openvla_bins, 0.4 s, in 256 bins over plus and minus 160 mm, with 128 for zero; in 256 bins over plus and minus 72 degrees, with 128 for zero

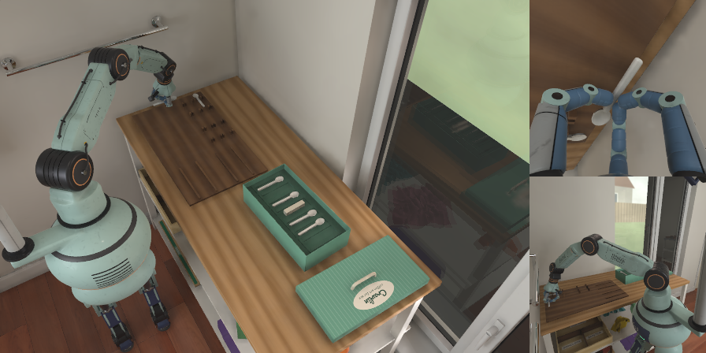R -446 -341 1987, -19 41 89, -47 -83 28, 5, tips 0 -15 133, 6 6 133, -6 6 132. Base. Camera 1274, 0 -68 -73

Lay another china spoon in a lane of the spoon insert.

136 133 120 128 128 128 0 128 128 128 128 128 128 128 128 128 128 128 128
